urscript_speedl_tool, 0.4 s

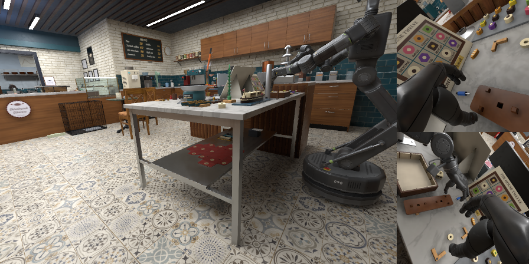R 892 -78 1705, 0 100 0, -100 0 9, 65, tips 15 6 124, 24 87 125, 6 87 126, -10 40 66, -22 39 59. L 686 90 1714, 0 97 24, -1 24 -97, 69, tips 15 -5 125, 24 -89 126, 7 -88 125, -10 -41 65, -21 -39 59. Base. Camera 934, -1 27 96, 100 4 0

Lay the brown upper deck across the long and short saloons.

speedl(in_tool([0.000, 0.000, 0.000, 0.00, 0.00, 0.00]), a=5) # right
rq_move(81) # right
set_thumb([0.000, 0.000, 0.000]) # right
set_index([0.000, 0.000, 0.000]) # right
set_middle([0.000, 0.000, 0.000]) # right
set_ring([0.000, 0.000, 0.000]) # right
set_little([0.000, 0.000, 0.000]) # right
speedl(in_tool([0.053, 0.032, -0.059, -0.18, 0.14, 0.64]), a=5) # left
rq_move(72) # left
set_thumb([0.000, 0.010, 0.000]) # left
set_index([-0.001, -0.006, 0.000]) # left
set_middle([0.000, -0.008, 0.000]) # left
set_ring([0.000, 0.002, 0.005]) # left
set_little([-0.001, 0.001, 0.004]) # left
set_base([0.000, 0.000, 0.000])
